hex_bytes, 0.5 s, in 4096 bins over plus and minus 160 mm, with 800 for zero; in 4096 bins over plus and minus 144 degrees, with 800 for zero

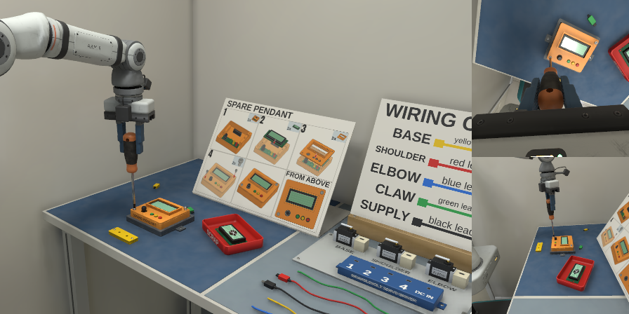R -247 368 1127, 0 100 0, 98 0 -20, 32. Camera 566, 1 32 95, 100 -2 0

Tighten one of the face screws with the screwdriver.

8047FC7B2802803615CD3
